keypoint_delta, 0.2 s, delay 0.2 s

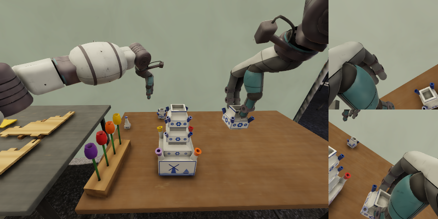R 217 171 336, 0 100 1, -4 -1 100, 32, tips 21 31 153, 29 84 154, 6 84 154. L -89 278 724, 0 100 0, 0 0 -100, 51, tips 21 -22 153, 30 -93 154, 6 -94 154. Head 10 28. Camera 1244, 0 47 88, 100 0 0

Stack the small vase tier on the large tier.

R423435512500500516502501486t502524494i500484496m500493498 L500500500500499504500499495t500500500i500500500m500501500 E500500
